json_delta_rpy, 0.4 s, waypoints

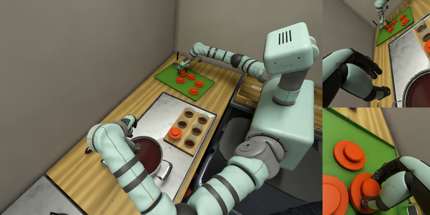R 655 -371 32, 0 0 -100, 71 71 0, 33, tips 13 16 104, 18 61 105, 3 61 105. L 521 357 264, 10 -14 -98, -37 91 -17, 27, tips 12 -19 105, 17 -58 105, 4 -59 105. Base. Camera 246 563 772, 36 -54 -76, -84 -54 -2

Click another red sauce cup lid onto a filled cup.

{"right": {"position": {"x": -19.9, "y": 40.8, "z": 48.2}, "rotation": {"roll": 0.0, "pitch": 0.2, "yaw": 1.9}, "grip": 0.22, "thumb": {"thumb_x": 1.9, "thumb_y": 17.9, "thumb_z": -4.0}, "index": {"index_x": 0.0, "index_y": -12.1, "index_z": -2.0}, "middle": {"middle_x": 0.1, "middle_y": -6.0, "middle_z": -1.0}}, "left": {"position": {"x": -0.5, "y": 0.2, "z": 0.3}, "thumb": {"thumb_x": 0.0, "thumb_y": -0.1, "thumb_z": 0.0}, "index": {"index_x": -0.7, "index_y": 0.1, "index_z": -0.2}, "middle": {"middle_x": 0.0, "middle_y": -0.1, "middle_z": 0.0}}, "base": {"forward": 0.0, "left": -0.1, "turn_left": 0.0}}
